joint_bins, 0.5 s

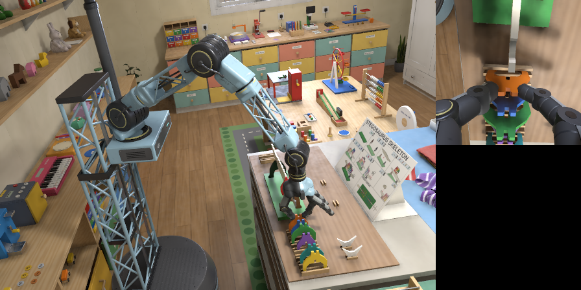R joints 24 55 5 92 -7 33 -24, 736 -256 110, 0 0 -100, 99 15 0, 23, tips 0 -25 175, 30 119 161, 0 22 178, -30 120 161. Torso joints 619. Camera 612 -1371 1071, -12 87 -48, 99 7 -12

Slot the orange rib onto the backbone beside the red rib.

128 106 130 134 130 144 128 14 128 129 128 128 118 135 128 126 128 128 118 135 128
